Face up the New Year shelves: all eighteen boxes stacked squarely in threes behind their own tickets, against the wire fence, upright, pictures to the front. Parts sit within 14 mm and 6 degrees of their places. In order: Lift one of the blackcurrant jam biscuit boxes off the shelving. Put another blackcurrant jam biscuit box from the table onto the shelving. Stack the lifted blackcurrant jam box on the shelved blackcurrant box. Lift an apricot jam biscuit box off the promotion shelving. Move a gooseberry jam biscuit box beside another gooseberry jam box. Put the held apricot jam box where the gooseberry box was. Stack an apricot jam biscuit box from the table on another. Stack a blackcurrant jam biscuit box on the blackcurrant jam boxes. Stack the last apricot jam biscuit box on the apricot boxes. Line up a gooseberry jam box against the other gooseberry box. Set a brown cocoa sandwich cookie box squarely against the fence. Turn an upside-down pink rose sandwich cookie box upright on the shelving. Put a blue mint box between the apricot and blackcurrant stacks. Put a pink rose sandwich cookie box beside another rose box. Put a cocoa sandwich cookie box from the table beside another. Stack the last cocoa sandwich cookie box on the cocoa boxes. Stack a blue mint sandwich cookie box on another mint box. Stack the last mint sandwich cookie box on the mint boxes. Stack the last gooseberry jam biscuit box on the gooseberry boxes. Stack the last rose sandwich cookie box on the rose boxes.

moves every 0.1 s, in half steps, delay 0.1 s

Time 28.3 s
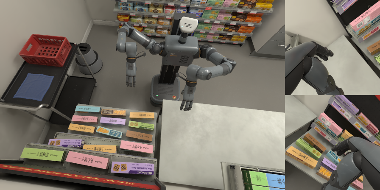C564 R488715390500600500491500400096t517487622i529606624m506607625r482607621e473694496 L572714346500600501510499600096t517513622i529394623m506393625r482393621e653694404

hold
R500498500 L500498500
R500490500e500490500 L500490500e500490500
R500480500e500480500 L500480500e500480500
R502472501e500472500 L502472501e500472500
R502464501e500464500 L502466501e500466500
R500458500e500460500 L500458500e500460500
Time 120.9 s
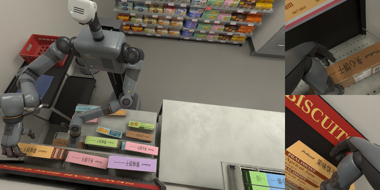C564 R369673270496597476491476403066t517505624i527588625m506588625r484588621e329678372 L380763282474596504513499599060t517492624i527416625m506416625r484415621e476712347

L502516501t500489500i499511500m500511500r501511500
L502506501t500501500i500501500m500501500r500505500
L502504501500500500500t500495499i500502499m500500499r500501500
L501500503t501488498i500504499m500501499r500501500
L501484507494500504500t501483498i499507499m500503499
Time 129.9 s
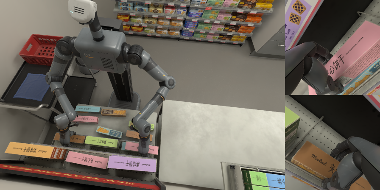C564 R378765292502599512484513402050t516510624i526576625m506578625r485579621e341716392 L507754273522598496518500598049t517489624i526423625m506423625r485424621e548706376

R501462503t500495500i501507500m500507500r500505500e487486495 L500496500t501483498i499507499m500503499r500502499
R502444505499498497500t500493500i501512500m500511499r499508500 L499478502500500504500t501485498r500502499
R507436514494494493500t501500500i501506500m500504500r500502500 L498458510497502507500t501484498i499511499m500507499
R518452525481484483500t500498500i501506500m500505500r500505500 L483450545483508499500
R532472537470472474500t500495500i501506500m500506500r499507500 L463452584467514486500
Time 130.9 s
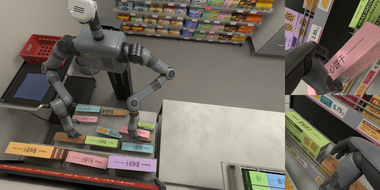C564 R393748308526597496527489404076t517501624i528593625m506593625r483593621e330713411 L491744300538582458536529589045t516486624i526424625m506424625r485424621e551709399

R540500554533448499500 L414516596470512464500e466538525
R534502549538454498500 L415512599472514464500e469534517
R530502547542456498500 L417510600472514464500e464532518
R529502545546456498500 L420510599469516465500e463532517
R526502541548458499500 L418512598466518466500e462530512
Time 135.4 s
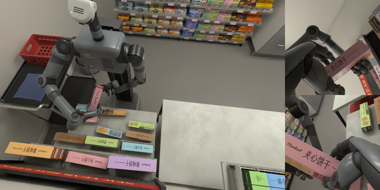C564 R412750353490539591591541492046t517514623i526576625m506576624r485577620e340705378 L424763382522457413592540504066t517495624i527412625m506412625r484412621e500737407

R512430440458534517500 L589512453555488519500
R510428439458536517500 L581500432554484521500
R511426442459536515500 L571490417554482521500
R514426441460536513500 L570484406552480520500
R514428441460538513500 L567480398549478523500
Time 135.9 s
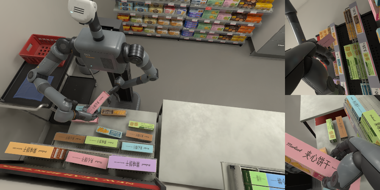C564 R416733337508571570574543448046t517514623i526576625m506576624r485577620e330694380 L447767365537511408581545538066t517494624i527412625m506412625r484412621e525730411

R513426443459540515500 L564478393548478525500
R512426444462540514500 L559478390546478524500
R512426444462540514500 L557476389544476525500
R514426445463542515500 L556476387542474529500
R515426443465544516500 L557474383542474530500
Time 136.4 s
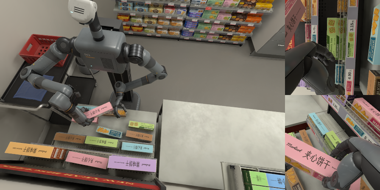C564 R419714320516593533542524413046t517514623i526576625m506576624r485576620e328685377 L464763337547557433559537572066t517494624i527412625m506412625r484412621e539721409

R516426442465544516500 L556474381542474530500
R517426440467544517500 L556474381541474532500
R518430442469542517500 L555472384537476535500e503496447
R517432444469540517500 L557470383538476538500e505490435
R514448456477532514500t500516498r500499500 L559472386538478540500e503488430
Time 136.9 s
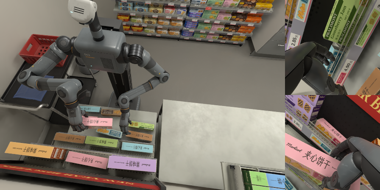C564 R423695303506600498502498400046t517514623i526576625m506576624r485576620e337676364 L478758308535589471531518593066t517494624i527412625m506412625r484412621e542719400

R508464471485522511500 L558472388537480541500
R502482486491512505500 L557474396537482541500
R499492497 L551474404533482540500
L537480427526486530500
R499498502 L525486452517492522500
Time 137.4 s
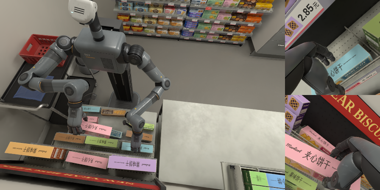C564 R424688297499599487488487402046t516514623i526576625m506576624r485577621e344670357 L492752281501600507511493599066t517494624i527412625m506412625r484412621e541715380

L512494477
L505498493501500503500
hold
hold
L497518501500498500500
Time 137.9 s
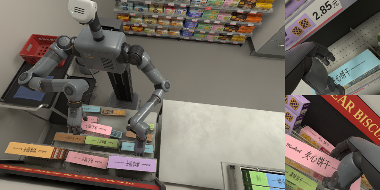C564 R424688297499599487488487402046t516514623i526576625m506576624r485577621e344670357 L494751276494599513511488599066t517494624i527412625m506412625r484412621e540714374

L497538501
L500550500
L500548500t500499500m500503500r500503500
L499544502t500493500i499506500m500508500r501508500
L499536502t500490500i499510500m500512500r501512500
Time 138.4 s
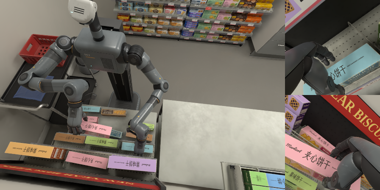C564 R424688297499599487488487402046t516514623i526576625m506576624r485577621e344670357 L494761276494599513510487599065t517494624i527412625m506413625r484413621e538716375

L500520500t500490500m500512500r501512500
Lt500491499i499510499m500501499r500505500
Lt500498499i500500499m500500499r500501500
Lt500492499i500501499m500501499r500501500
Lt501486498i500504499m500504499
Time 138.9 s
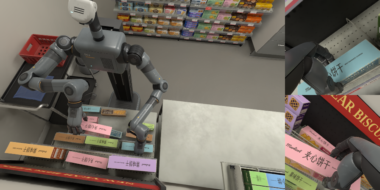C564 R424688297499599487488487402046t516514623i526576625m506576624r485577621e344670357 L494765276494599513510487599050t517487624i526421625m506421624r485423621e537717376

L500496500i500506499m500505499
Rt502516498 L500480500t500484498i499509499m500508499
R502502501 L501460498i499510499r500503499
R518512499501504498500 L502434501498500499500
R539528495502508496500 L504416512496500498500i499508499
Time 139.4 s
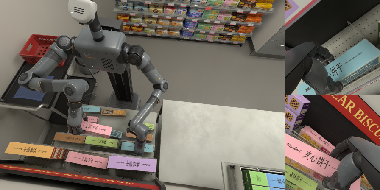C564 R425689297499599487488487402046t516514623i526576625m506576624r485577621e344670357 L494759276494599513510488599046t517485623i526423624m506423625r485423621e538716376

R567546489504510495500e558510470 L507424546496502498500t501484498
R590562486505512493500e577514465 L511452583496502498500
R604570485506514492500 L505494602
R604570485504512491500 L497530607
R603574482502508490500 L486558600504500502500
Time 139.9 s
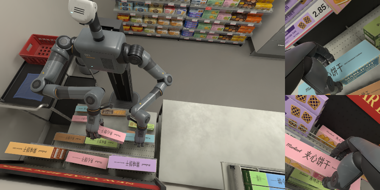C564 R446704293503600492477493403046t517514623i526576625m506576624r485577621e361674349 L496748293495599509510491599045t517485623i526423624m506423625r485423621e545714387

R599574481503504488500 L480574589
R597578480504502486500e583524498 L477584581
R595580479504498486500e576522504 L478586578503500499500
R592584476502492486500e574526509 L480586574504500500500
R583588472502488484500e566528514 L482578564
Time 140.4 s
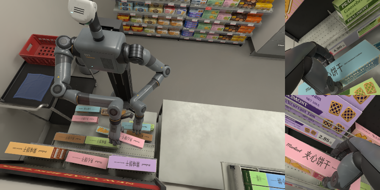C564 R473725288513599495475499403046t517514623i526576625m506576624r485577621e385681347 L491769316495599512510489599045t517485623i526423624m506423625r485423621e544717410

R560596465502484484500e550524515 L484560548502500501500
R539596460502482484500e536506508 L489540532
R516578461502486486500e521492502 L493520517
R500550470500490489500e510494498
R495524485500494494500e499496497
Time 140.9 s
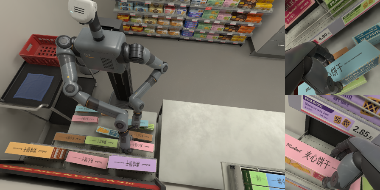C564 R486747279525597501488504401046t517514623i526576625m506576624r485577621e399684350 L488781326495599513510488599045t517485623i526423624m506423625r485423621e541718420

R497506497
hold
hold
R498516499503500499500e506500500
R498534499508500497500e515496500 L500500500
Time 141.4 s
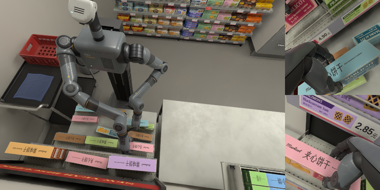C564 R486750278527596502490505401046t517514623i526576625m506576624r485577621e399684350 L488780326495599513510488599045t517485623i526423624m506423625r485423621e541718420

R500544500510500496500e520498504
R500546500510500498500e525504508
R499544502505500498500e522512509 Lt502484498
R498538504e516516509
R498530504
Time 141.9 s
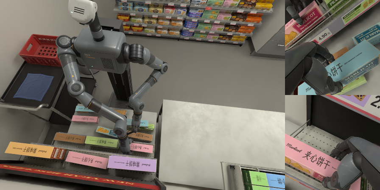C564 R486762278529595509490512401046t517514623i526576625m506576624r485577621e404685351 L488781326495599513510488599045t517485623i526423624m506423625r485423621e541718420

R498522504500500500500t501512499i500493499m500496500
R500510504t500504500i500498500m500499500r500499500
R500500504t500499500i500501500m500501500r500501500
R500498504t500499500i500502500m500501500r500502500
R500494504t500499500i500502500m500502500r500503500
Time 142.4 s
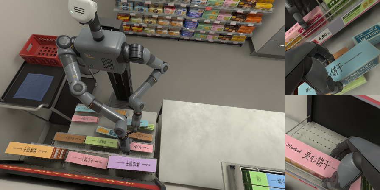C564 R486765279529595509490512401049t517512624i526577625m506578625r485577621e406687353 L488781326495599513510488599045t517485623i526423624m506423625r485424621e541718420

R501478503t500499500i500502500m500502500r500503500
R501460503t500495500i501507500m500506500r500505500
R498444504t500492500i501510500m500509500r499508500
R499432508t500499500i500503500m500503500r500502500
R487414521501504503500t500497500i500504500m500505500r500505500e454446474
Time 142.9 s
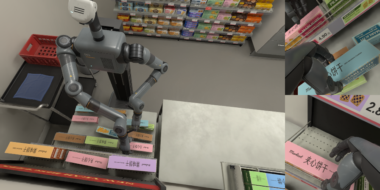C564 R486756280529595509490512401063t516506624i527586625m506585625r484585621e402683350 L488781326495599513510488599045t517485623i526423624m506423625r485424621e541718420

R473398534501510507500t500493500i501508500m500508500r499509500e444432474
R454390537501510509500t500487500i501512500m500514500r499512500e433430479
R442392530501510509500t501487499i501515499m500516499r499513500e432436487
R431394515500508506500t501490499m500511500e426438495
R425396503500506506500r499507500e431442499
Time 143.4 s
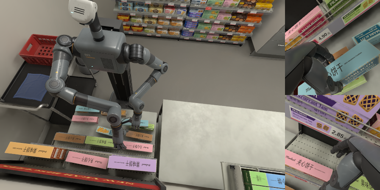C564 R475729287524597506481510402091t517494623i528600625m506601625r483598621e386667344 L488781326495599513510488599045t517485623i526423624m506423625r485424621e541718420

R419398492498504506500e428442507
R415406486498502504500
R410412477497502503500r500501500
R405418469494500500500
R401432457493498497500
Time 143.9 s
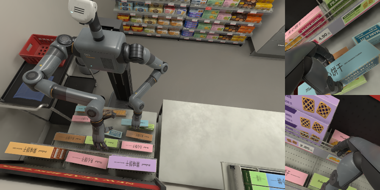C564 R452704283521598501478506403096t517489623i529603624m506604625r482604621e366653347 L488781326495599513510488599045t517485623i526423624m506423625r485424621e541718420

R398446444493496497500e434480529
R401464437493494495500e446490525
R406478435494494493500e451502525 Lm500507498
R427490448496496494500
R450494464495498496500
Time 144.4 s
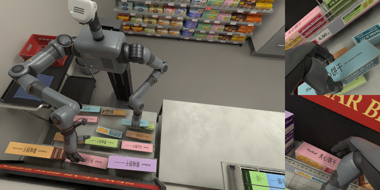C564 R427693268526596497482502402096t517490623i529603624m506604625r482604621e349650354 L488781326495599513510488599045t517485623i526423624m506423624r485424621e541718420

R477496482
R493498495
R502498501500500500500
hold
R500500500t500501501i500495501m500498500r500497500
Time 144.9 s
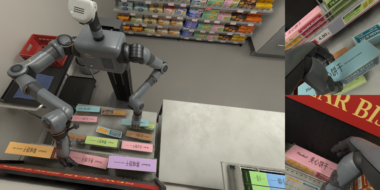C564 R422692264528596496483500401096t517490623i529603624m506604625r482604621e347651355 L488781326495599513510488599045t517485623i526423624m506424624r485424621e541718420

R499506497493500501500t500507501i499493501m500493500r500495500
R497514492488500504500t500508501m500490499r500495500
R496526488483500504500t500505501i500496500m500496500r500495500
R494538482481500503500i500497500m500496500r500495500
R496544483
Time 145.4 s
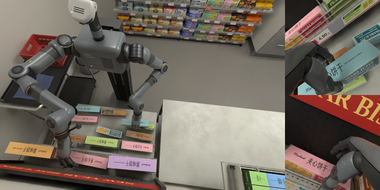C564 R422696262525596486483491402083t517496624i528595625m506596625r483597621e346653355 L488781326495599513510488599045t517485623i526423624m506424624r485424621e541718420

R497540486496500500500e501518498
R499536493t500501499r500499500e506512496
R500530500t500503500
R499528502t500501500m500499500
R499526502t500506501i500496500m500498500
